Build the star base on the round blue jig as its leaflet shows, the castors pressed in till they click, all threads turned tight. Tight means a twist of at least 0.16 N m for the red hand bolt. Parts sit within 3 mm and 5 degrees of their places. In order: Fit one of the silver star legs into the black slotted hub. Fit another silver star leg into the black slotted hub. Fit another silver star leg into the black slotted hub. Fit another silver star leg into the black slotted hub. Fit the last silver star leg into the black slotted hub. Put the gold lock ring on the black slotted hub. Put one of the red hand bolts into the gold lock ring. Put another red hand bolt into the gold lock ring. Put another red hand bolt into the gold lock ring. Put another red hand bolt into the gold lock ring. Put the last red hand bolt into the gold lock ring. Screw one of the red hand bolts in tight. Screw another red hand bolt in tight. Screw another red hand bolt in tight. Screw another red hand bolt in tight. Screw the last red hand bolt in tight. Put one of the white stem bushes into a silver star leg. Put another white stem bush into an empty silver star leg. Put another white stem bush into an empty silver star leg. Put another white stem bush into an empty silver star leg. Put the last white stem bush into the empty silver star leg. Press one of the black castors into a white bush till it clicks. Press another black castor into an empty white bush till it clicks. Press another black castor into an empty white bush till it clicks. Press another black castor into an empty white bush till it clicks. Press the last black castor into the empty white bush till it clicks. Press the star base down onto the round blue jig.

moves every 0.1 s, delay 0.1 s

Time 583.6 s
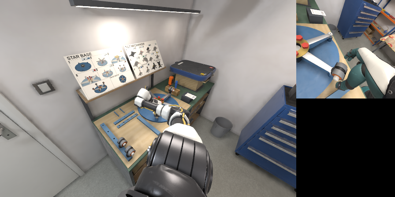C538 R518656411500598521600501496078t515500624i524593625m506593625r490540566l479539559e537599335 E435538

R481501482498480500500
R481501482498480500500
R482500482498481500500
R482500482498481499500
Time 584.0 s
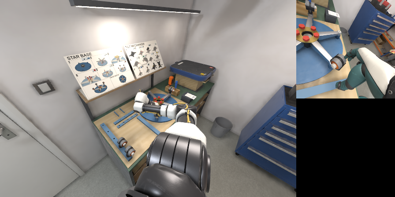C538 R510656404495598517597501523078t515500624i524593625m506593625r490540566l479539559e546594335 E435538

R481501483498480499500
R481502483499480499500
R481503483499481499500
R481504483498481499500
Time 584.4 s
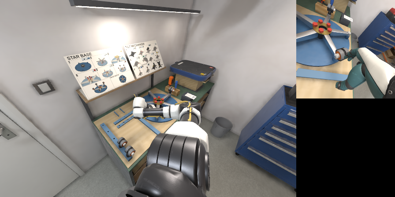C538 R503657397492599514587500550078t515500624i524593625m506593625r490540566l479539559e550590334 E435538

R481504483498480499500
R481504483499480499500
R480504483499480499500
R480504483499481499500
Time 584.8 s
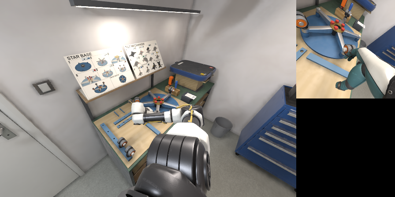C538 R495660390491599509570500572078t515500624i524593625m506593625r490540566l479539559e552593332 E435538

R480504483499481499500
R480505482499481499500
R480504483499480499500
R480504483500480499500
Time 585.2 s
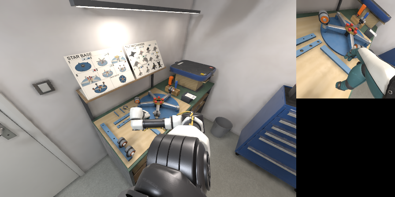C538 R487662383491599504548501588078t515500624i524593625m506593625r490540566l479539559e553600327 E435538

R480504483500480499500
R480505482500481499500
R480505483500481498500
R480505482500480498500
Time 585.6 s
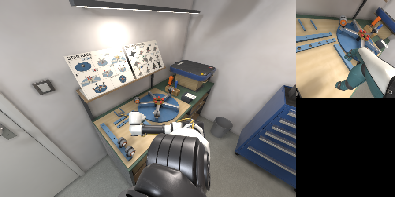C538 R479664376492600502522500598078t515500624i524593625m506593625r490540566l479539559e553607321 E435538

R479504482500480498500
R480504483500480498500
R480505483500480499500
R480505483500481499500
